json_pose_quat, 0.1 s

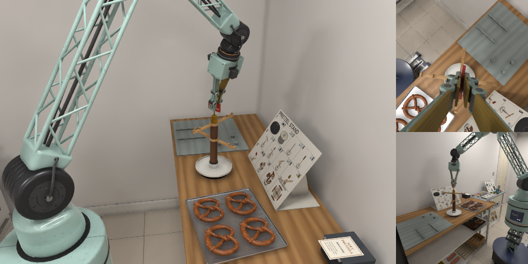R 552 -566 350, 24 17 -96, 59 -81 0, 5. Base. Camera -647 -336 862, 88 -11 -47, -14 -99 -2
{"arm": {"position": [0.552, -0.566, 0.350], "rotation": [0.045, -0.940, -0.306, -0.141], "gripper": 0.005}, "base": [0.000, 0.000, 0.000]}

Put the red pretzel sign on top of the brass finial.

{"arm": {"position": [0.552, -0.566, 0.342], "rotation": [0.044, -0.941, -0.306, -0.141], "gripper": 0.000}}
